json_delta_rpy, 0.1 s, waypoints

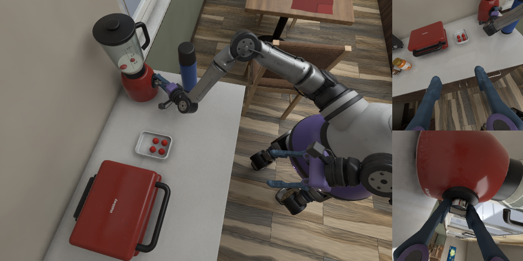R 530 -712 995, 18 -98 -11, -1 -11 99, 31. L 435 -109 1209, 52 -53 -67, -72 -69 -1, 70. Camera 658 -131 1725, -18 -34 -92, -85 52 -3

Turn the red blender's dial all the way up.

{"right": {"position": {"x": -0.1, "y": -0.1, "z": -2.0}, "rotation": {"roll": 27.4, "pitch": -20.0, "yaw": -6.9}, "grip": 0.00}, "left": {"position": {"x": 0.6, "y": -0.7, "z": -0.3}, "rotation": {"roll": -0.2, "pitch": 0.4, "yaw": 0.6}}}
